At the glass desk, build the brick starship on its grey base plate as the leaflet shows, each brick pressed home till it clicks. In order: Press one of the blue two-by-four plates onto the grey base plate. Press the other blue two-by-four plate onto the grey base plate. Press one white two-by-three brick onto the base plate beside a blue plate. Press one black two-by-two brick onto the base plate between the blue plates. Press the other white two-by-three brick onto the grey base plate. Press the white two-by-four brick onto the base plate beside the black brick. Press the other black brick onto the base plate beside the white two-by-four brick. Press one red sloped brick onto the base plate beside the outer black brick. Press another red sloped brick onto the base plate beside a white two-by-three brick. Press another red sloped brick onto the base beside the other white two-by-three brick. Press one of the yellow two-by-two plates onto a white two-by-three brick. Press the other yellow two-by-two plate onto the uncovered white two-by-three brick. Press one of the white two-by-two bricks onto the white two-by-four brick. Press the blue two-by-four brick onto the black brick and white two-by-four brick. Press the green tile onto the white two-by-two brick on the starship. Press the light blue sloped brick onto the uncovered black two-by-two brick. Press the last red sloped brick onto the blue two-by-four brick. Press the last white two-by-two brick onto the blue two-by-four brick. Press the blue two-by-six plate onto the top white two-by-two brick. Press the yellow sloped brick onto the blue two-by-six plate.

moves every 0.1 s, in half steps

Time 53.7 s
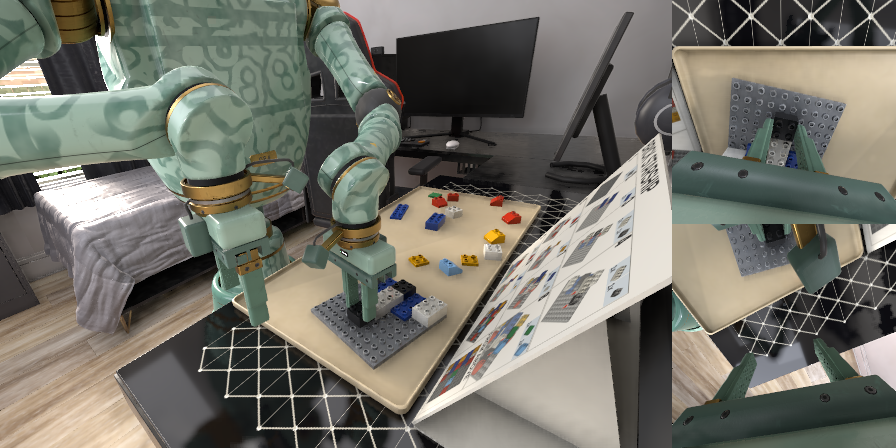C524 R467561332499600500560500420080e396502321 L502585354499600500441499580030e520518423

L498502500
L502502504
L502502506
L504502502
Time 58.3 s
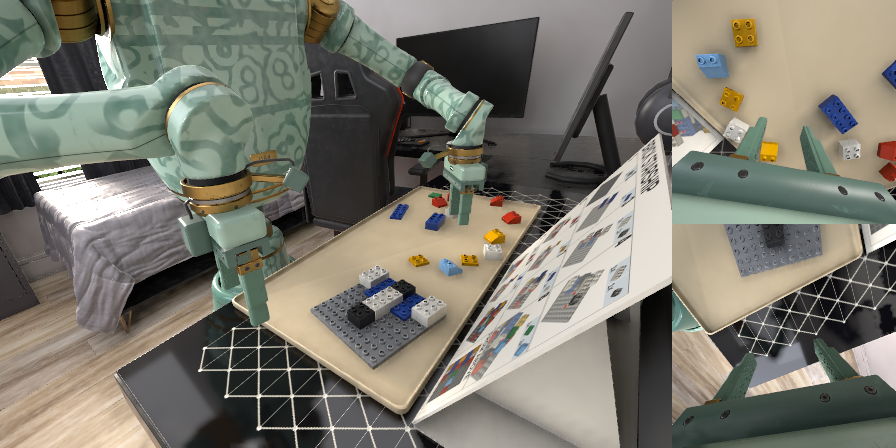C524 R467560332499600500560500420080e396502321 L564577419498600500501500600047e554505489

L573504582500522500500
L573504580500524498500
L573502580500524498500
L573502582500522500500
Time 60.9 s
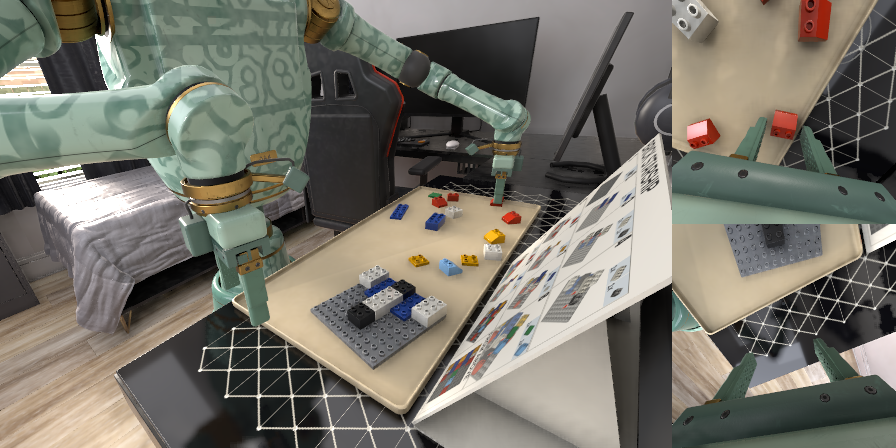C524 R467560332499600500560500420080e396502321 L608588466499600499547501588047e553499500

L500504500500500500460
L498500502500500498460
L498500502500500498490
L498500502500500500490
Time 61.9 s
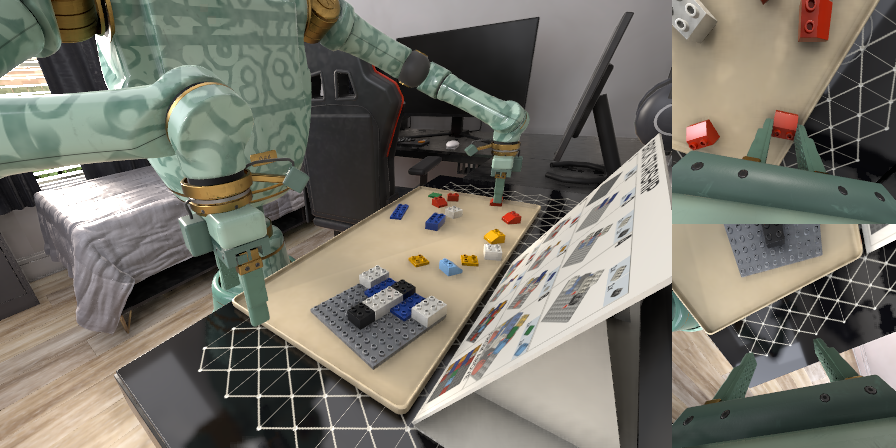C524 R467560332499600500560500420080e396502321 L608588466500600499547501588030e553499500

L496460496
L487452485500496502500
L474456472500492502500
L457462455500488500500
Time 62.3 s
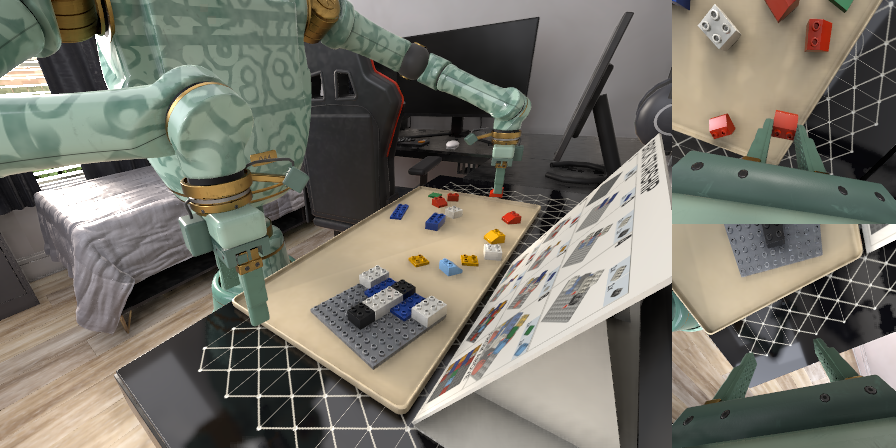C524 R467560332499600500560500420080e396502321 L605579463500600500544500590030e554494505

L442470440500484500500
L431478428500480502500
L429482422500478502500
L427486420500478500500
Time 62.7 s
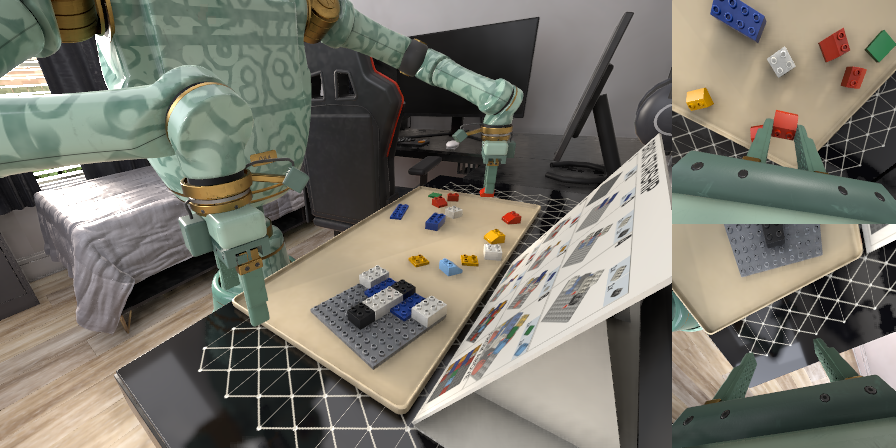C524 R467560332499600500560500420080e396502321 L591573448500600500531500595030e554492505

L425488421498478500500
L425492421498478502500
L425494421500478502500
L425496421500478500500
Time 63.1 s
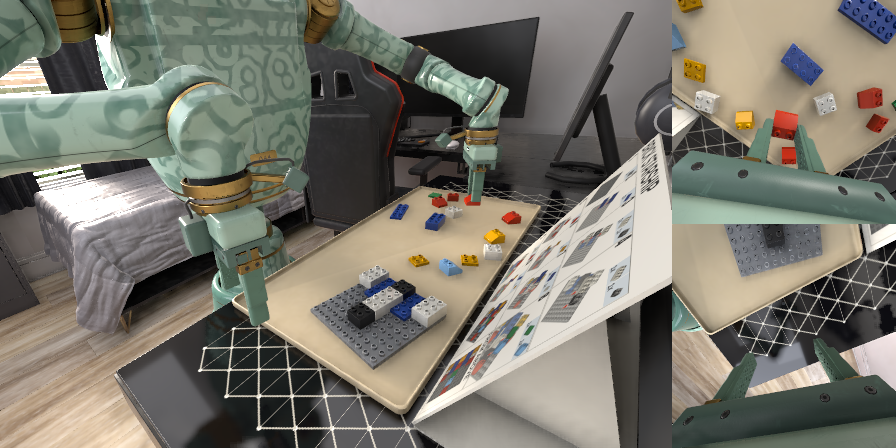C524 R467560332499600500560500420080e396502321 L574571431499600500515500599030e555498498

L425498419500478500500
L425498421500478500500
L425500421500478500500
L425500421498478500500
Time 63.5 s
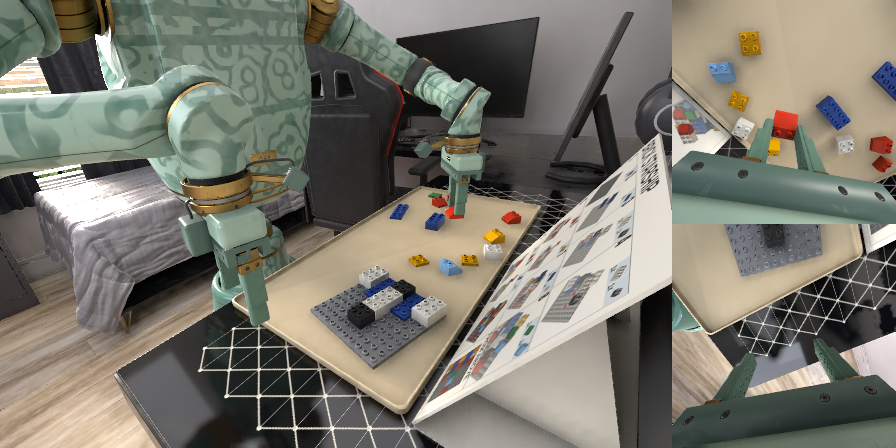C524 R467560332499600500560500420080e396502321 L558571414500600500499500600030e554505485

L427502420500478500500
L425502423500478502500
L425502421498478500500
L425504421498478500500
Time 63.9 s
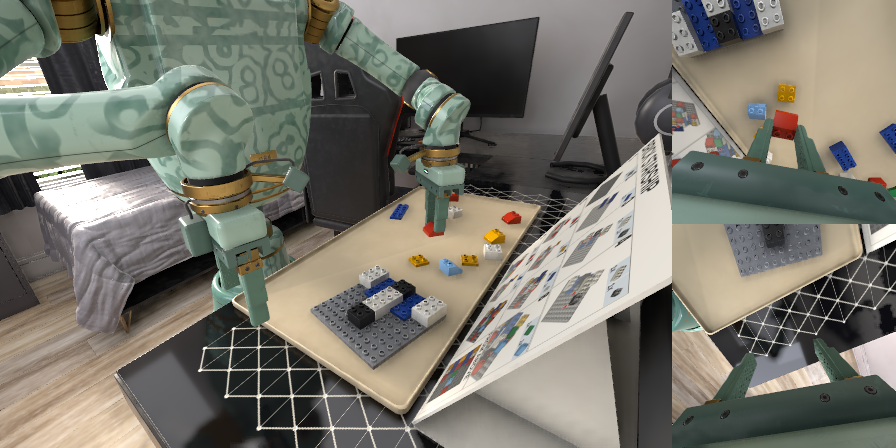C524 R467560332499600500560500420080e396502321 L541572397499600500482500598030e551512468

L425504423500478500500
L425504423500478500500
L425506423500478500500
L425506423500478500500
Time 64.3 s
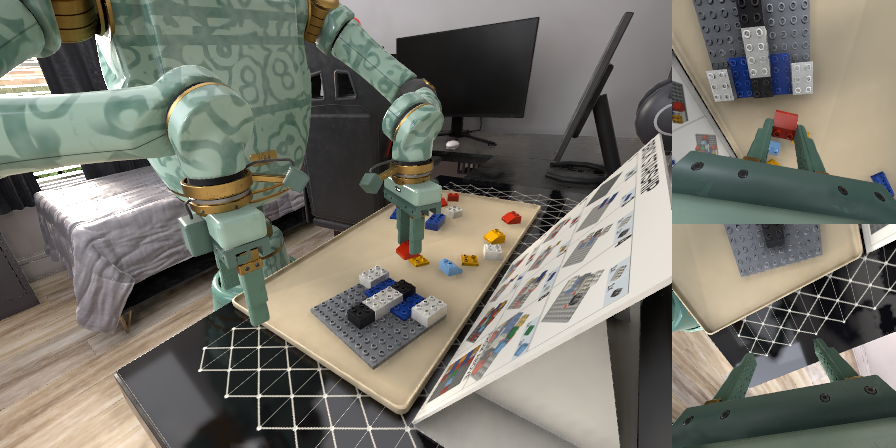C524 R467560332499600500560500420080e396502321 L525573379499600500466499594030e544516449

L425506423498478500500
L427508420498480500500
L427510422498480500500
L429510426498480498500
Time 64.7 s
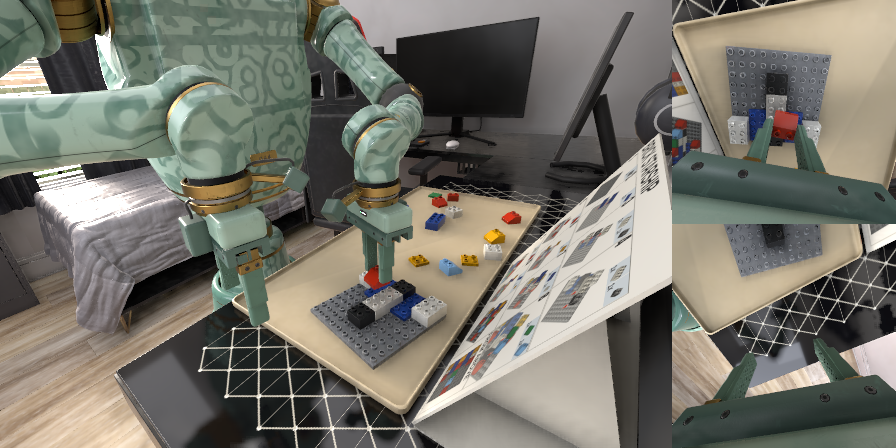C524 R467560332499600500560500420080e396502321 L509575362499600501451499587030e531517431

L434510432498480500500
L449512447498484500500
L464514462498490500500
L481512479498494500500
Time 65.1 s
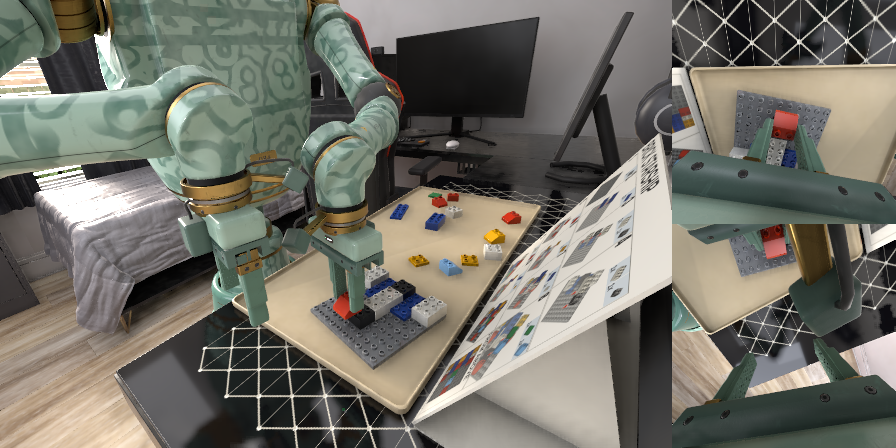C524 R467560332499600500560500420080e396502321 L497578350499600500441499581030e518515419

L492506493
hold
L500500500
hold
hold
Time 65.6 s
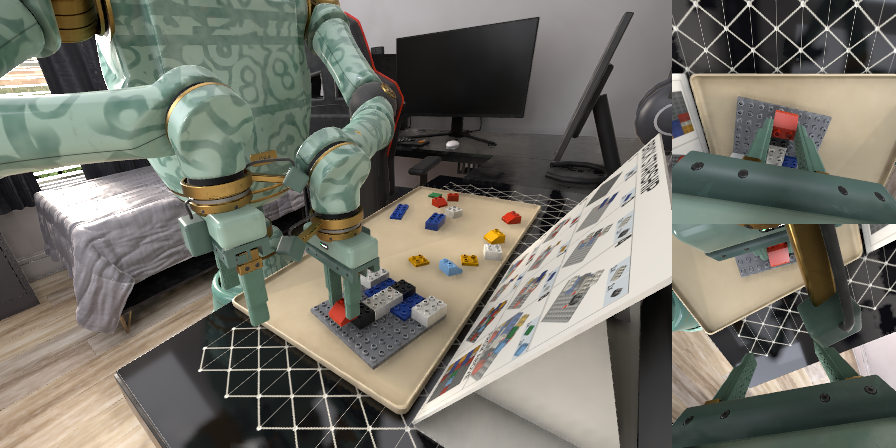C524 R467560332499600500560500420080e396502321 L496579349499600500440500580030e516514418

hold
L500508502
L502518502
L500522502
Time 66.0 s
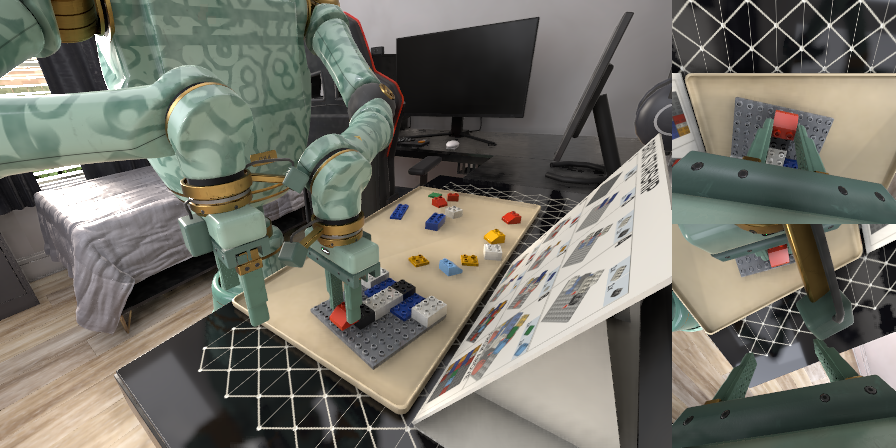C524 R467560332499600500560500420080e396502321 L496582349499600500440499580030e516515418

L500520502
L500516502
L500512502500500500500
L504508502
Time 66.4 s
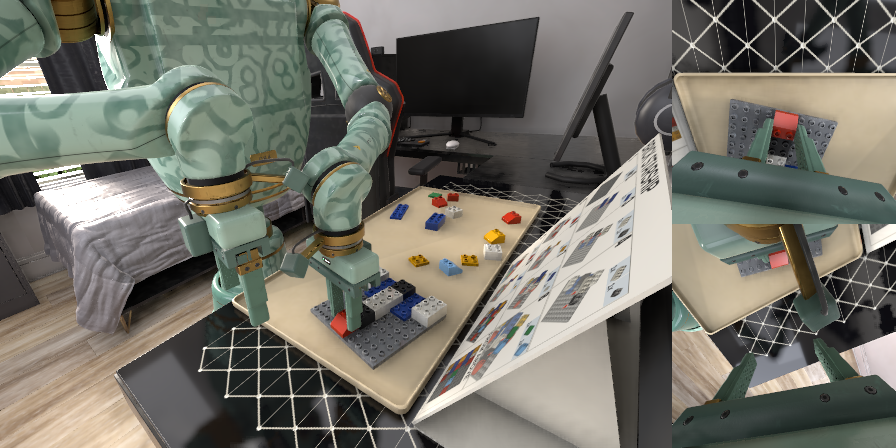C524 R467560332499600500560500420080e396502321 L496585349499600500440499580030e514516418

L506502502
L504502504
L500502504
L498500500
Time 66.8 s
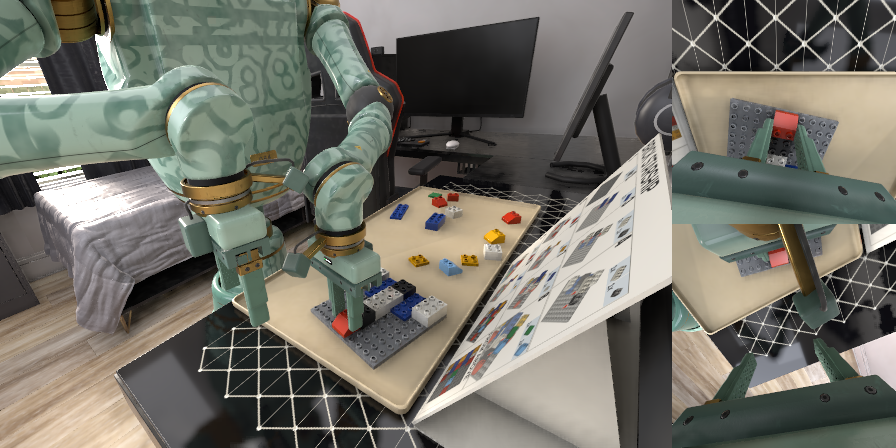C524 R467560332499600500560500420080e396502321 L497585349499600500440500580030e515516418

L500502500
L500510500
L500518500
L500522502
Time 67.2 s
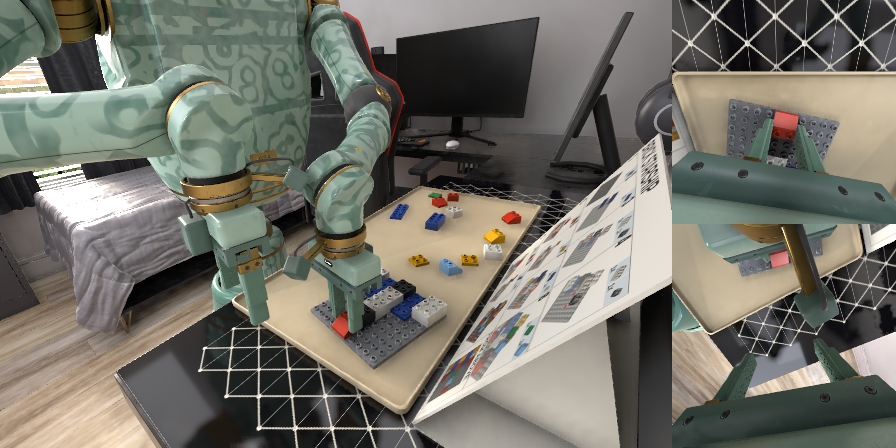C524 R467560332499600500560500420080e396502321 L497586349499600500441499580030e514516418

L500526502
hold
hold
hold
hold
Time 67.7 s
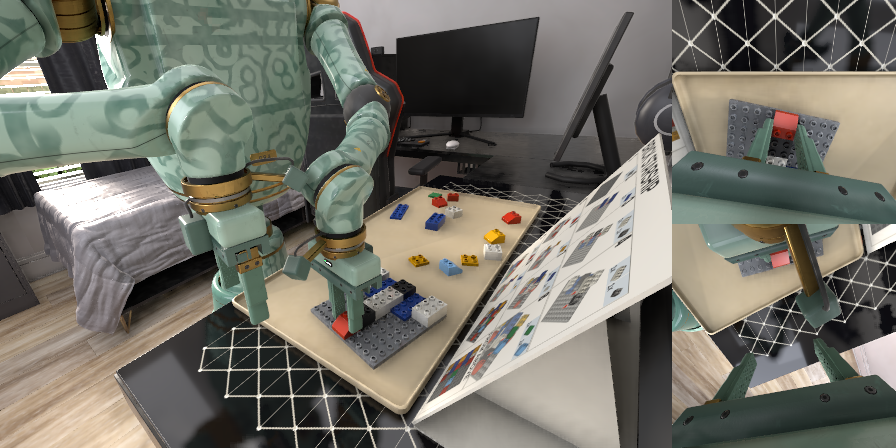C524 R467560333499600500560500420080e396502321 L497586349499600500441499580030e514516418

L500514502
L500504502500500500511
L498500502
L498498500
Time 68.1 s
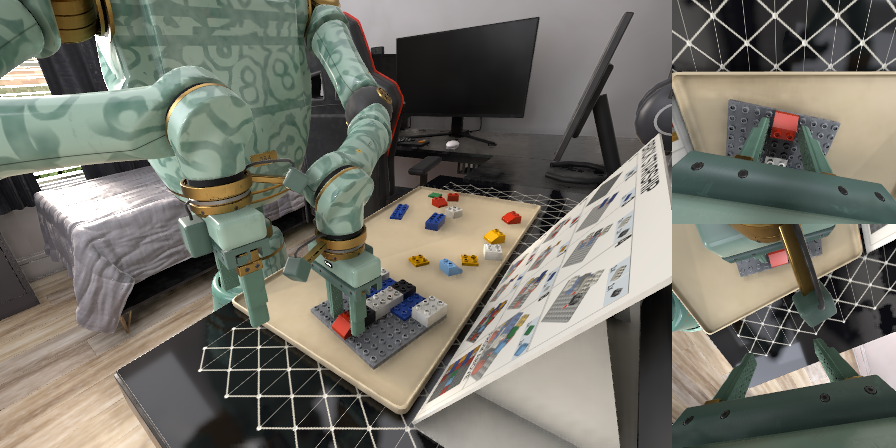C524 R467560332499600500560500420080e396502321 L497586349499600500441499580041e514516418

L498494500
L500492502
L506480508500498500500
L513466519500496500500
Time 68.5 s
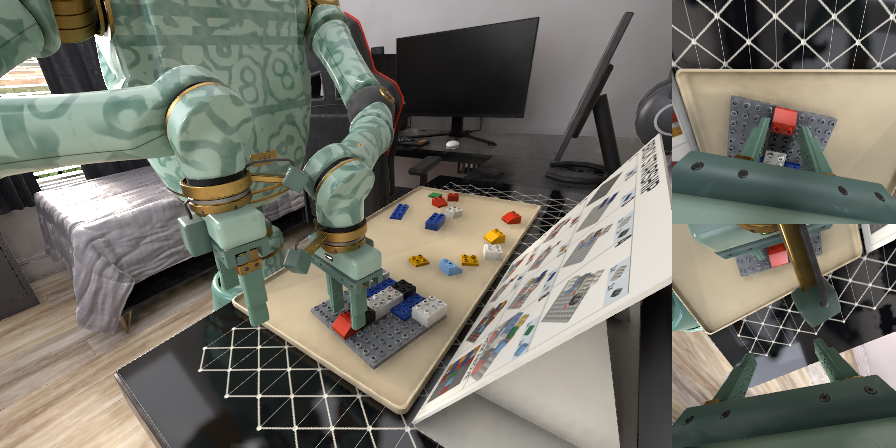C524 R467560332499600500560500420080e396502321 L497583350499600500440499580041e516516419

L522466537500494500500
L531472554500492500506
L543480571502490500500
L553484583502488500500
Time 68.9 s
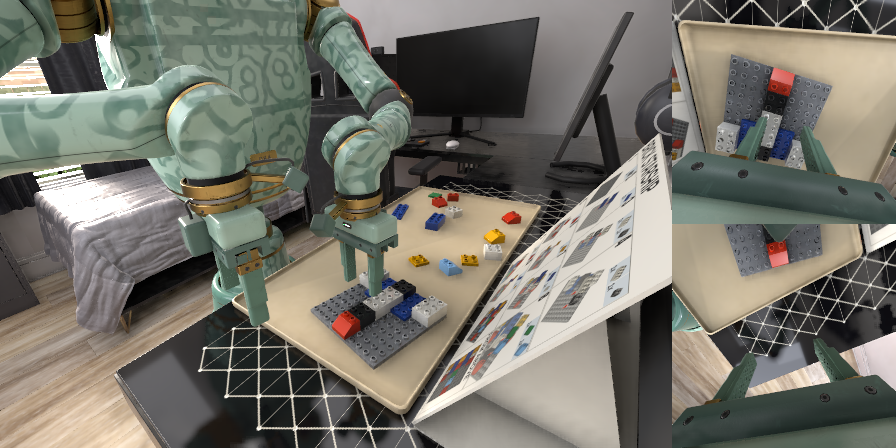C524 R467560332499600500560500420080e396502321 L505577363499600500435500576047e527519430

L558488591500486500500
L558492595500486500500
L558496595502486502500
L558498595502486502500
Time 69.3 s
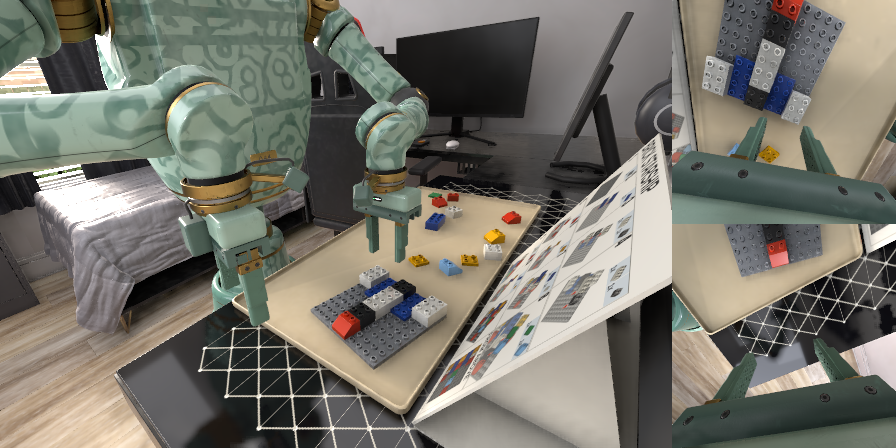C524 R467560332499600500560500420080e396502321 L518575383499600499427500569047e540520450

L558498595502486500500
L558500595502486500500
L558502595502486500500e524482599
L558502593500486500500
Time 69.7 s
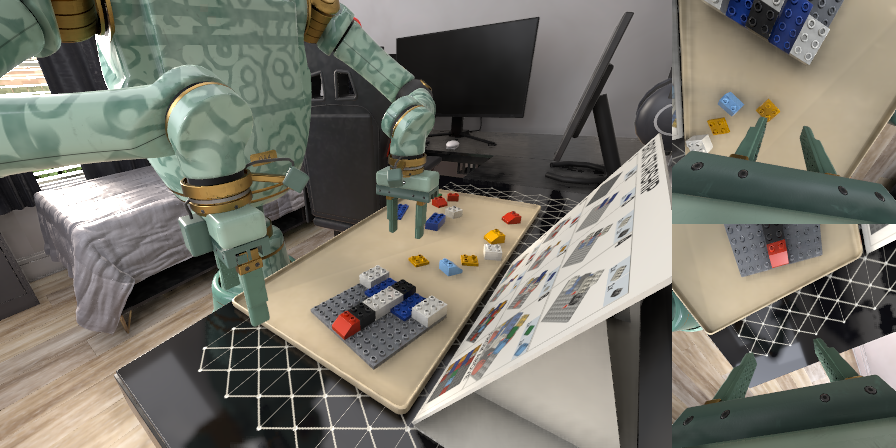C524 R467560332499600500560500420080e396502321 L531576403499600499420500560047e548516471

L558504593500486500500
L558504593502486500500
L558504593502486500500
L558504593500486500500
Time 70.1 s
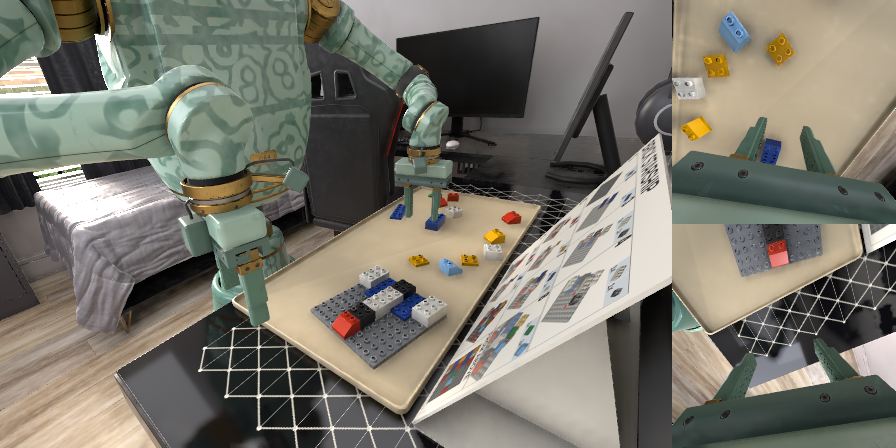C524 R467560332499600500560500420080e396502321 L544576423499600499414500551047e551508492

L558504593500486500500
L558504593500486500500
L558504593500486500500
L558504593500486500500
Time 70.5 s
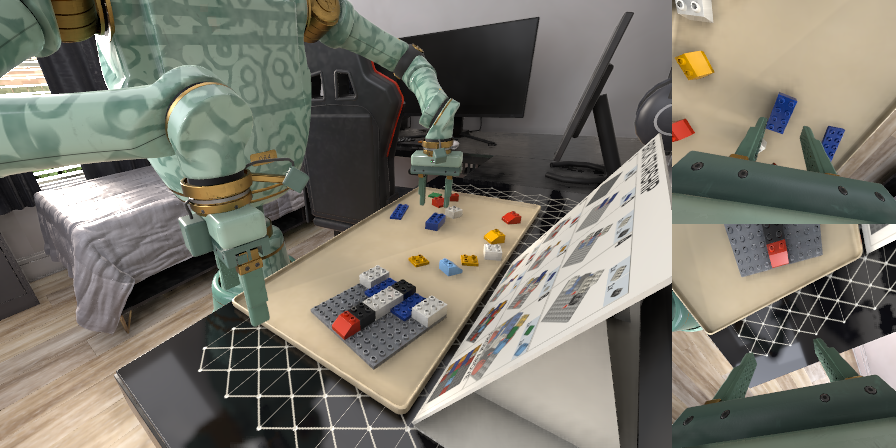C524 R467560332499600500560500420080e396502321 L556578444499600499409500542047e551495508

L558504595500486500500
L558504593500486500500
L556504593500486500500
L556504593500486500500
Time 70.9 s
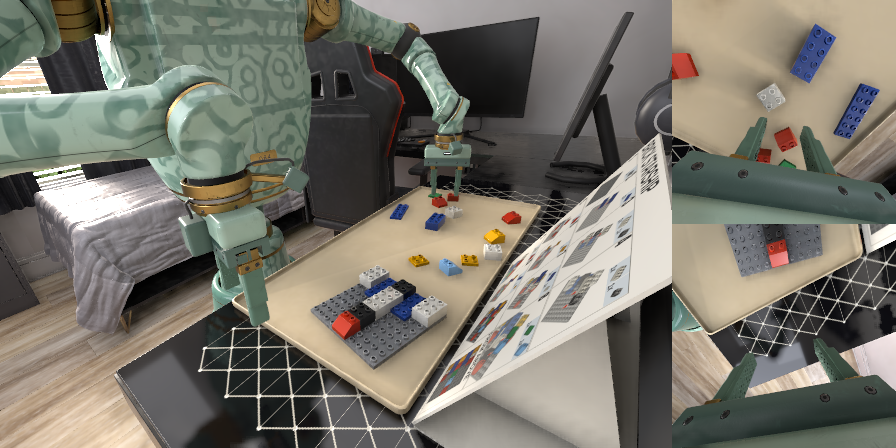C524 R467560332499600500560500420080e396502321 L569579464499600499405500532047e550481517

L554502587500486500500
L547502577500488500500
L538502562502492500500
L527502544502494500500
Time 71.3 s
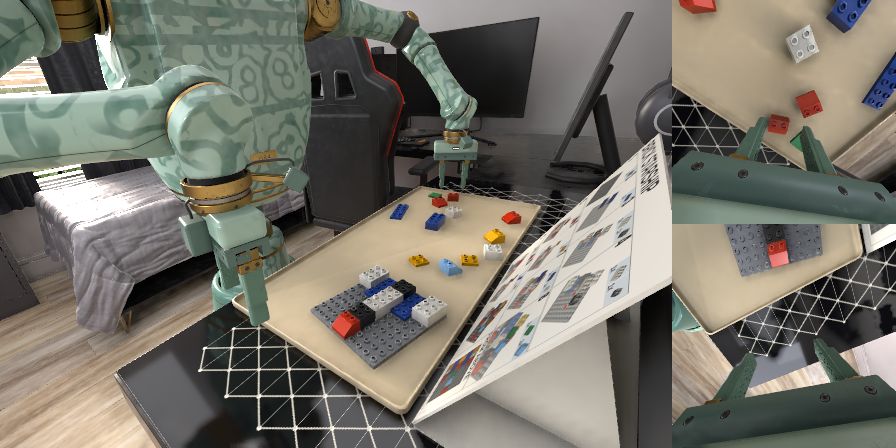C524 R467560332499600500560500420080e396502321 L579579479499600499403499525047e550473520

L516500525500496500500
L507500512
hold
hold
hold
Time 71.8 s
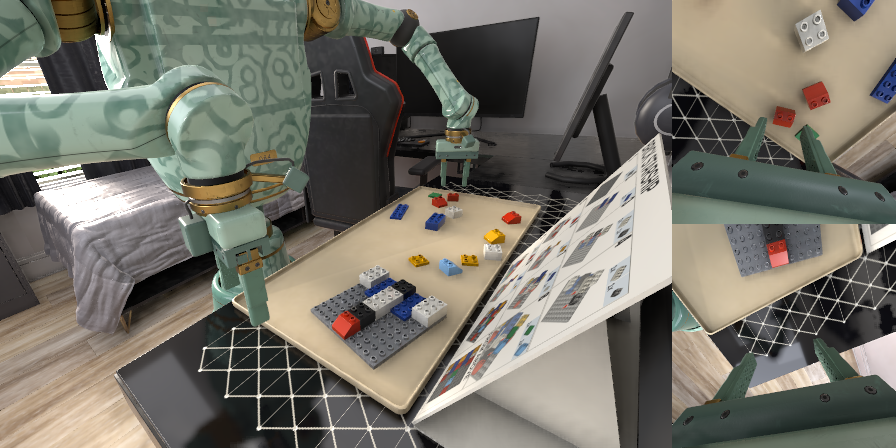C524 R467560332499600500560500420080e396502321 L580580481499600499403499523047e550472521

hold
hold
L498512500
L498526500
L500534500500502500500
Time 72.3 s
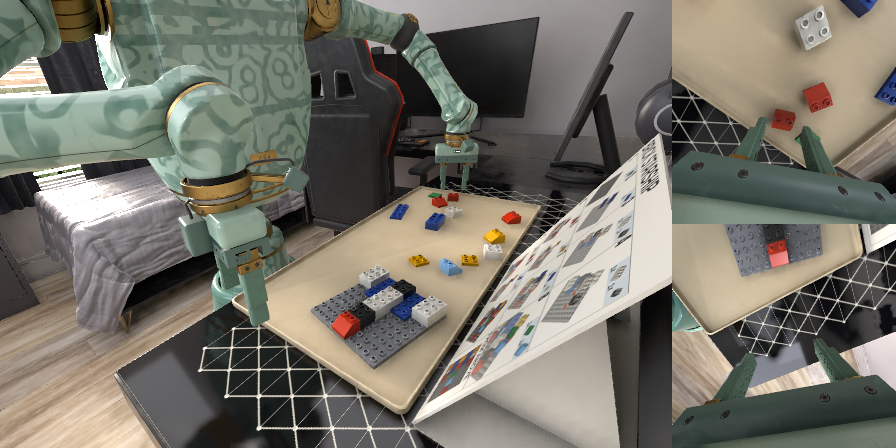C524 R467560332499600500560500420080e396502321 L580583481499600499403499524047e550474520

L500532500500504500500
L500522500
L500512500500502500460
L500504500500500500460
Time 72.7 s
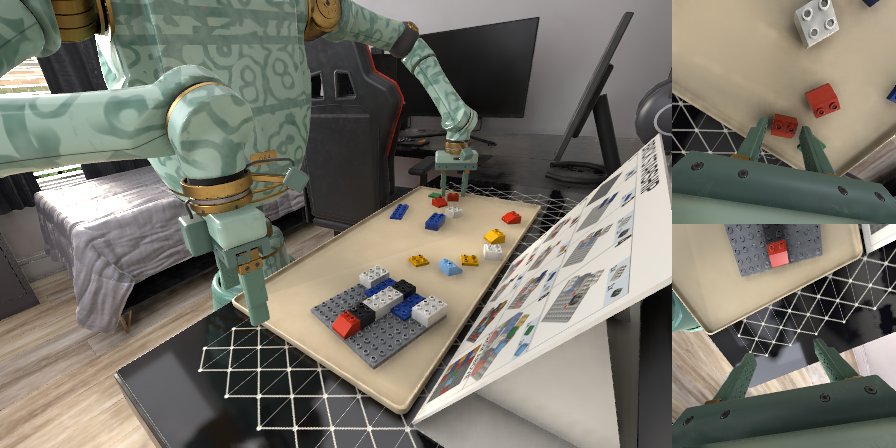C524 R467560332499600500560500420080e396502321 L580588481499600499403499526031e549479519

L498502498500500500460
L498500498500500500490
L498500498500500500490
L500500500500500500490
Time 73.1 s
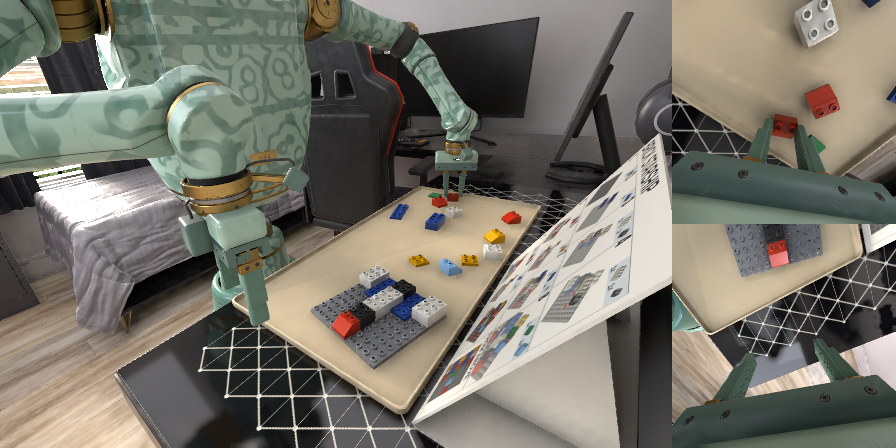C524 R467560332499600500560500420080e396502321 L580588481499600499403499525030e549480519

hold
hold
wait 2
L498474496500498500500
L495450488500494500500
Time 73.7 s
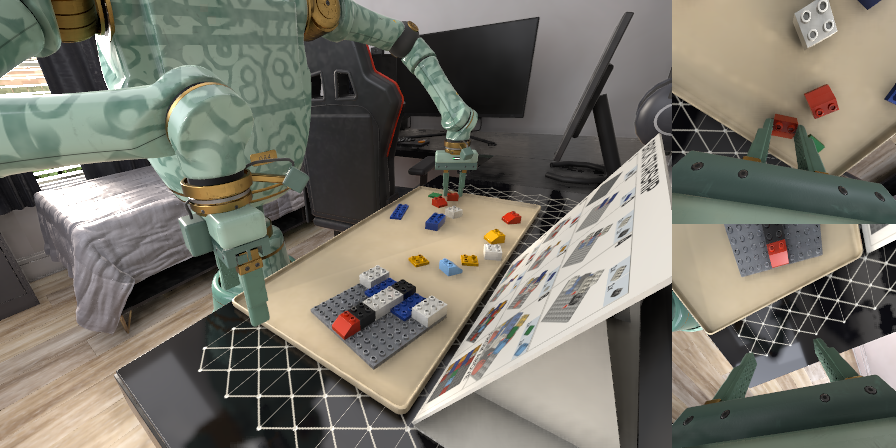C524 R467560332499600500560500420080e396502321 L580586480499600499403499525030e550478519

L486448471500484500500
L477458449500472500500
L469466426500460500500
L462474408500452500500
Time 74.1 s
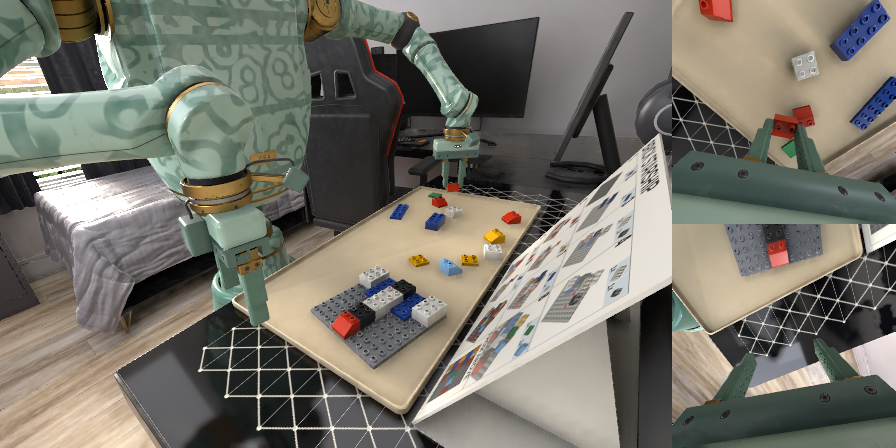C524 R467560332499600500560500420080e396502321 L576576470499600499400499505030e550474519

L458480400500448500500
L455484399500446500500
L455488399498446500500
L455492399498446500500
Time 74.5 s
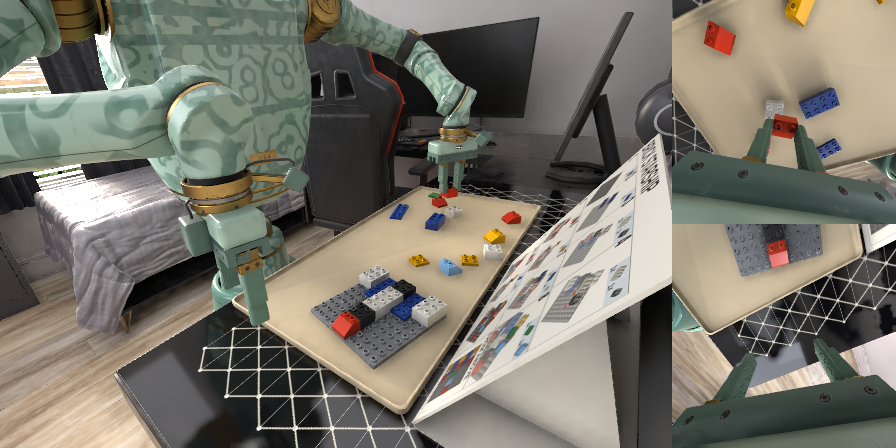C524 R467560332499600500560500420080e396502321 L566572448500600499406499466030e552487513

L458494400500446500500
L458496400500446500500
L456498401498446500500
L456500401498446500500
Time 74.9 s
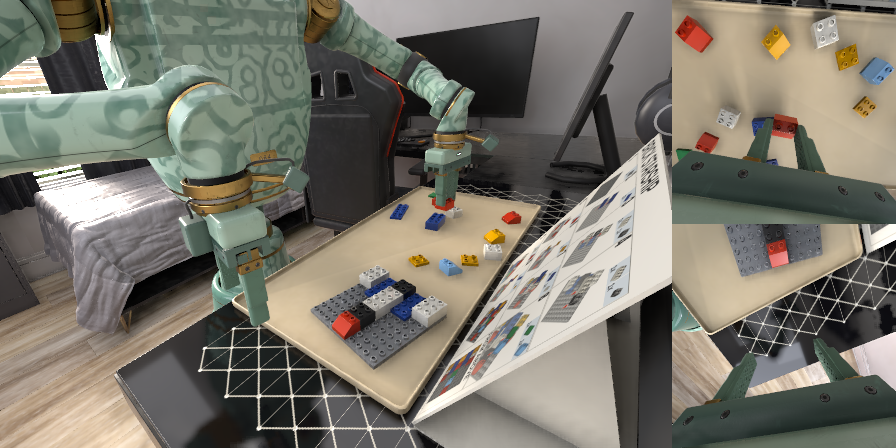C524 R467560332499600500560500420080e396502321 L557572426500600499426499432030e553502498

L456500401500446500500
L456502401500446500500
L458502400498446500500
L456502401498446500500
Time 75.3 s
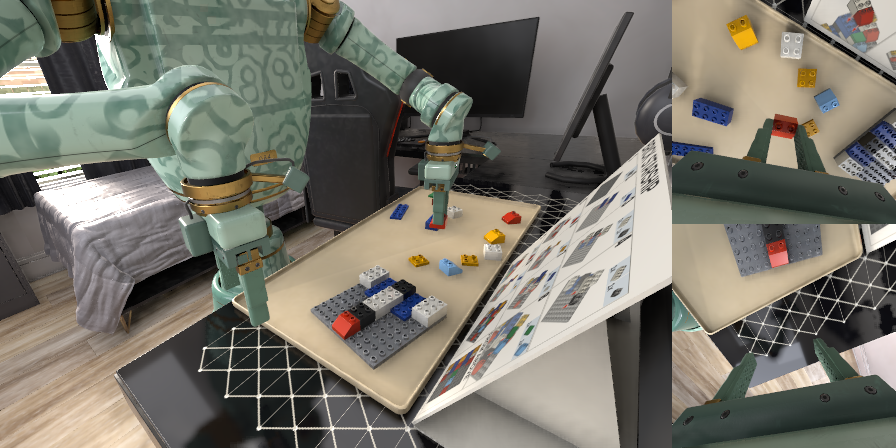C524 R467560332499600500560500420080e396502321 L547572405500600499459499409030e551512477

L456504401500446500500
L456504401500446498500
L456506401498446498500
L458506402496446498500
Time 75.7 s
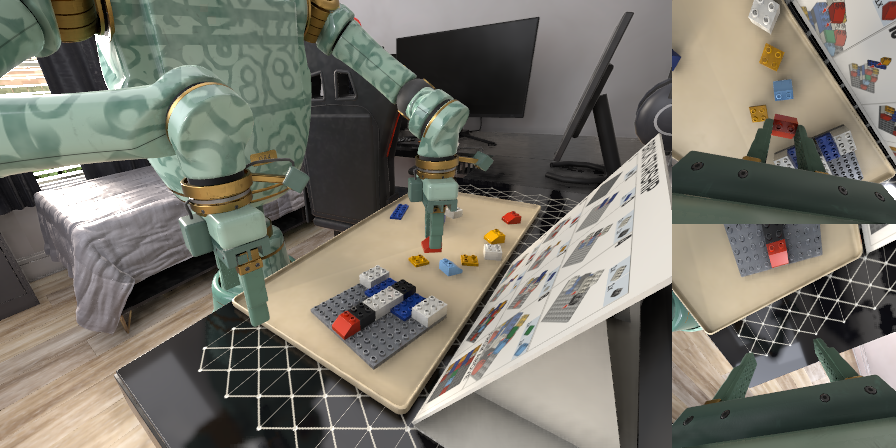C524 R467560332499600500560500420080e396502321 L538573383500600500499500400030e545516454

L458508402498448500500
L458508402498448500500
L458510404498448498500
L460512408498450498500
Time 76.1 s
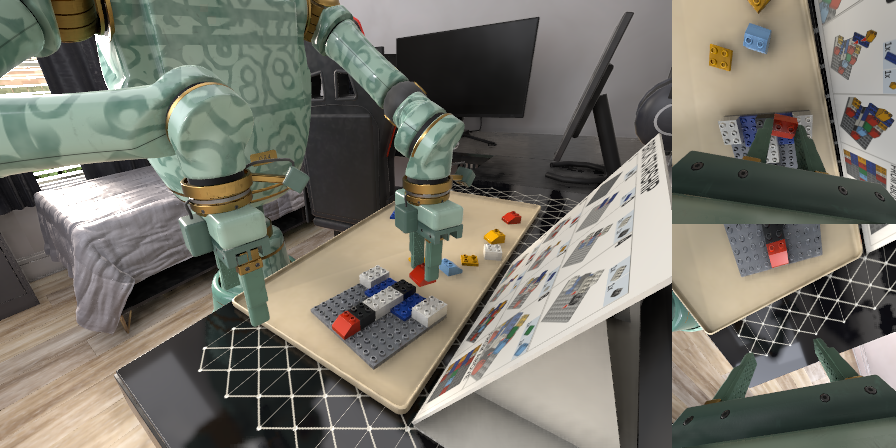C524 R467560332499600500560500420080e396502321 L528575361501600500538500407030e534516433

L467516424498458498500
L474516444496468500500
L486512467496482500500
L495506486498492500500
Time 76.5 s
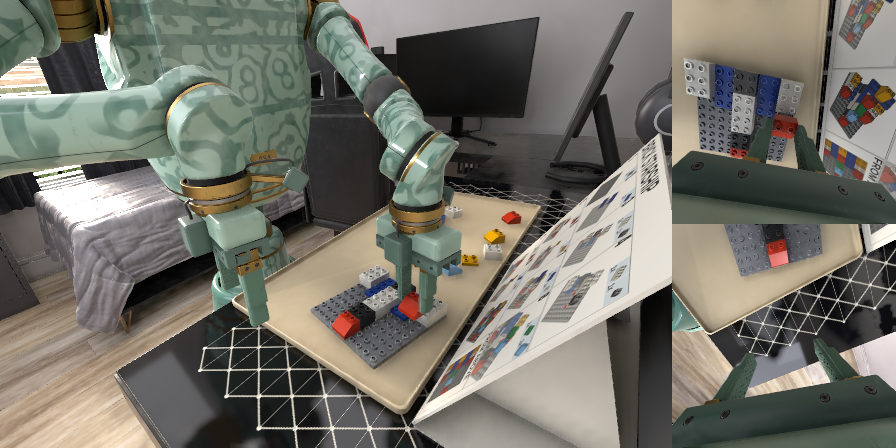C524 R467560332499600500560500420080e396502321 L522579348501600500559500419030e523512420

L502504498
hold
hold
hold
hold
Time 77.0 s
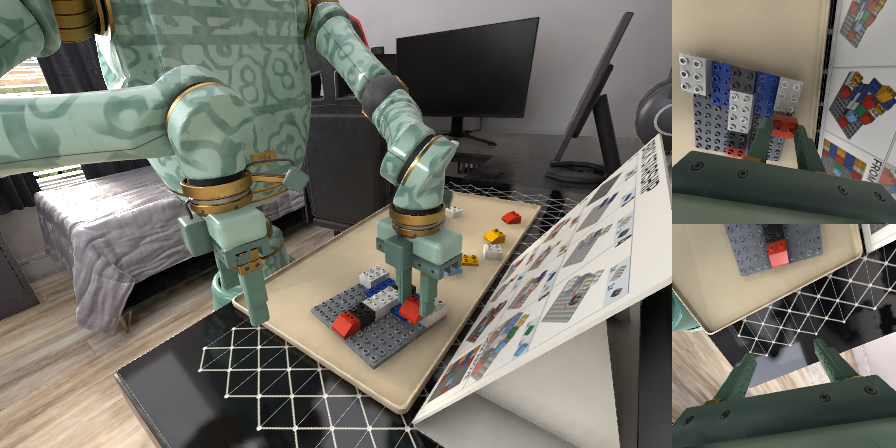C524 R467560332499600500560500420080e396502321 L523579348501600500560499420030e523512419

L498508500
L498518500
L498522500
L500520502
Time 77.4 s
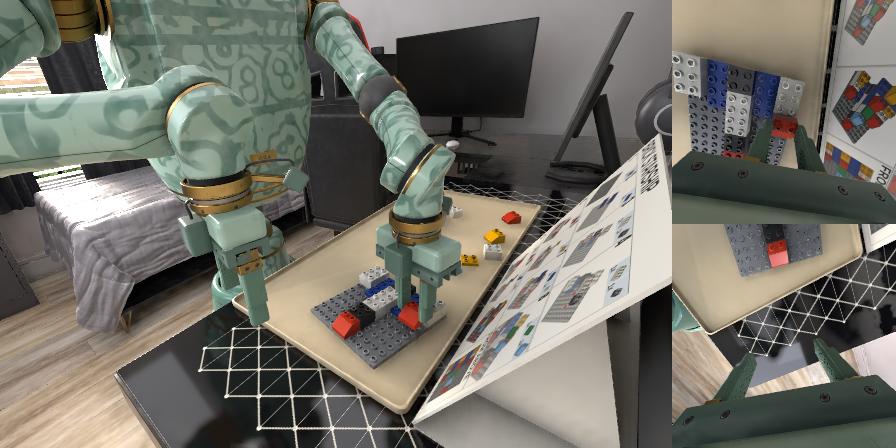C524 R467560332499600500560500420080e396502321 L522582348500600500560500420030e521512418

L500518502
L500514502
L500506504
L500502506
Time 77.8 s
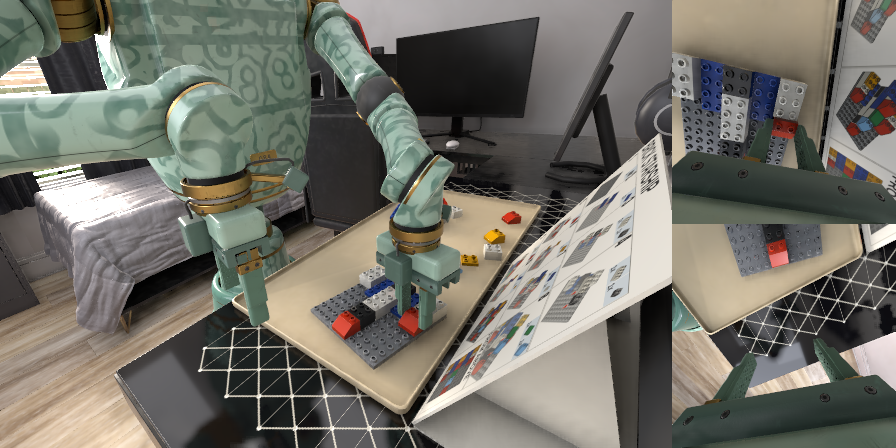C524 R467560332499600500560500420080e396502321 L522585348500600499560499420030e520512418

hold
L498502502
hold
L502504500
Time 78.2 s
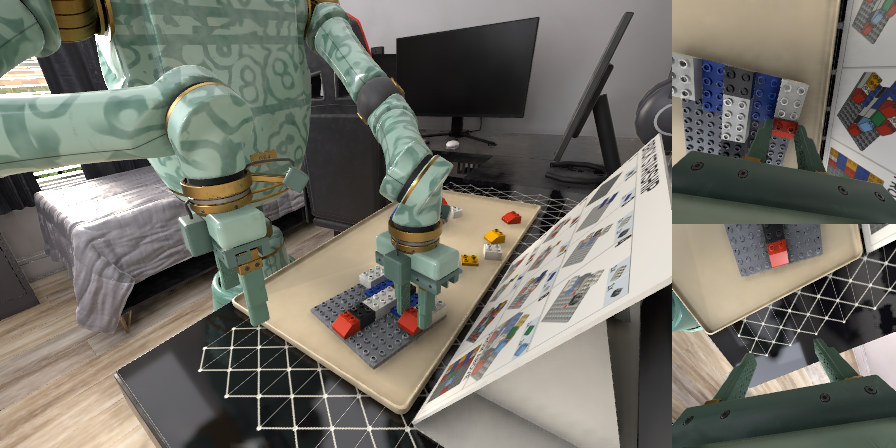C524 R467560332499600500560500420080e396502321 L522585348501600500560499420030e520513419

L502510500
L502518502
L502522502
L502526502
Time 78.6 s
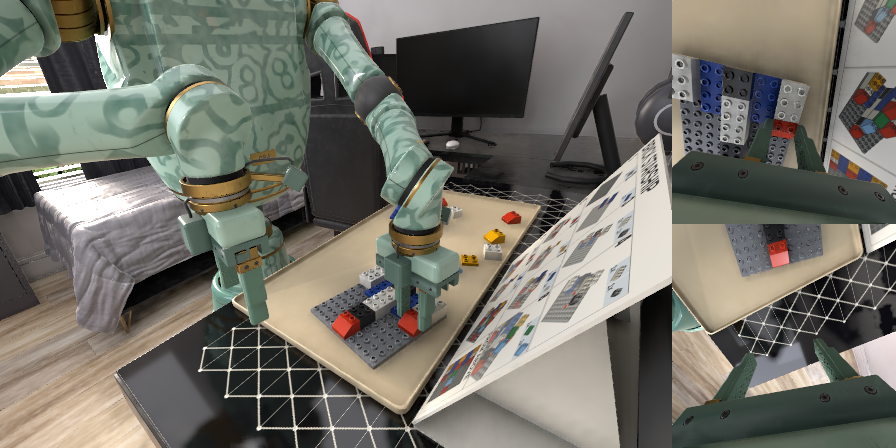C524 R467560332500600500560500420080e396502321 L522586348500600500559500420030e519512418

hold
hold
hold
hold
L502514502
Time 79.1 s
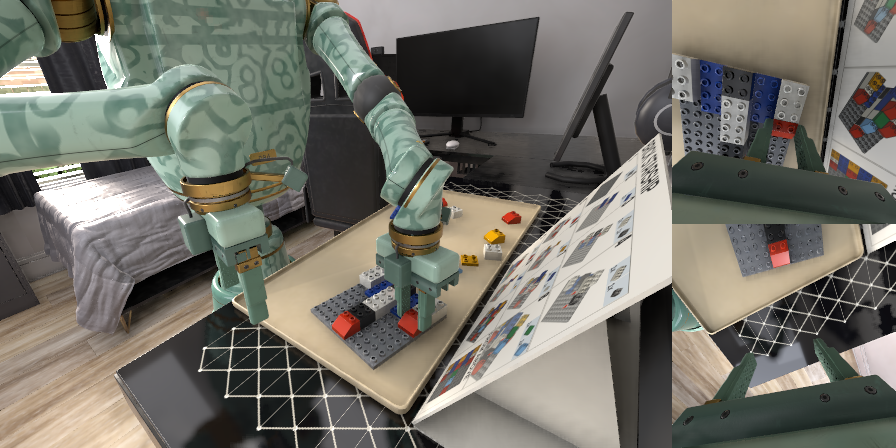C524 R467560333500600500560500420080e396502321 L522586348500600500559500420030e519512417

L502504502500498498511
L500500502
L500498500498500500500
L498494500
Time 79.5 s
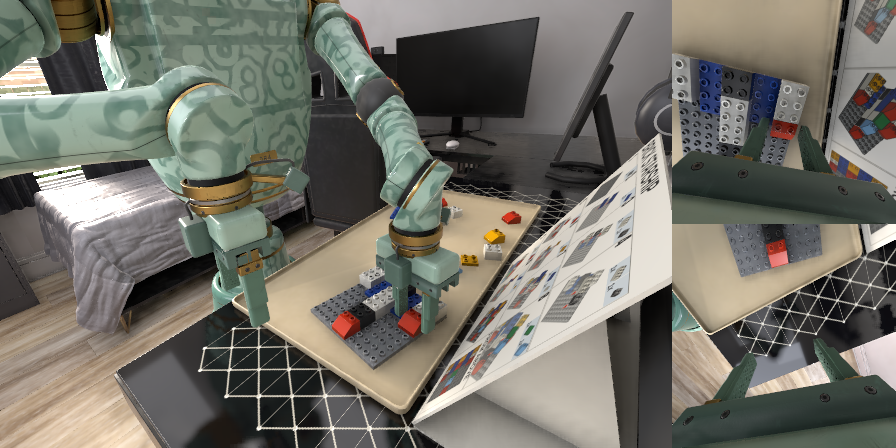C524 R467560332499600500560500420080e396502321 L522586348501600500560499420041e520513418

L500492502
L503482508500502500500
L507470516500506500500
L512468535500514500500
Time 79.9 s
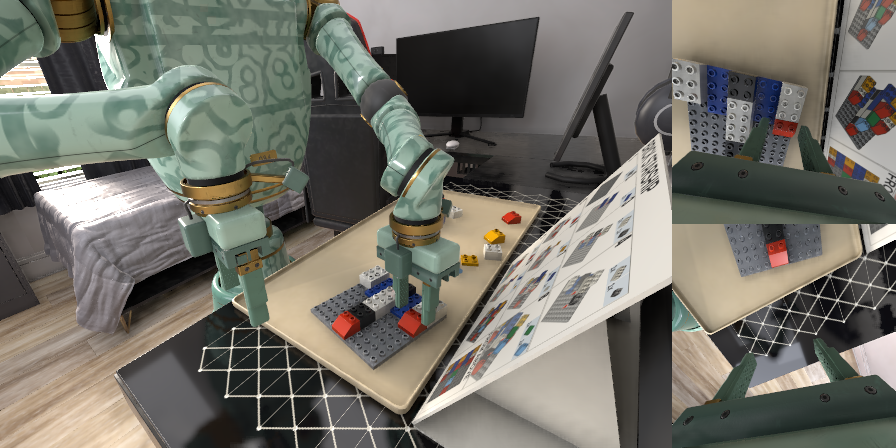C524 R467560332499600500560500420080e396502321 L523582350501600499558499419041e523514422

L520474557502524500506e552516559
L527482578502532500500
L534486594502538500500
L537492602502542502500
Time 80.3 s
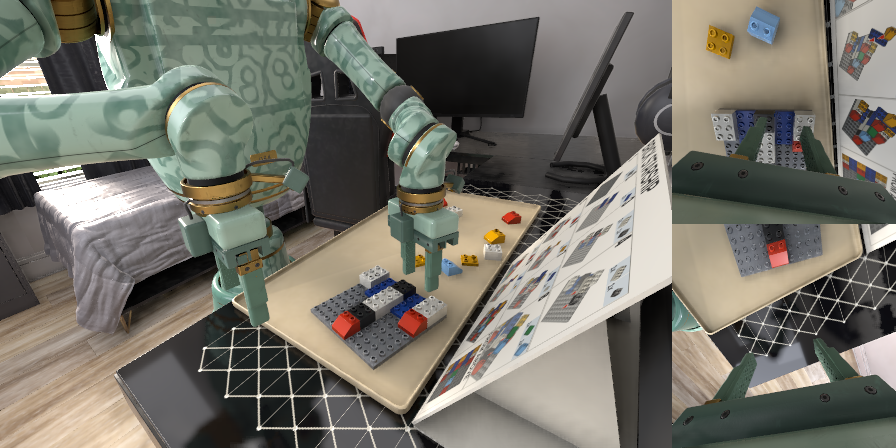C524 R467560332499600500560500420080e396502321 L529578365501600499538498408047e535518438

L537494604502544502500
L537496604502544502500
L537498604502544500500
L537500604502544500500
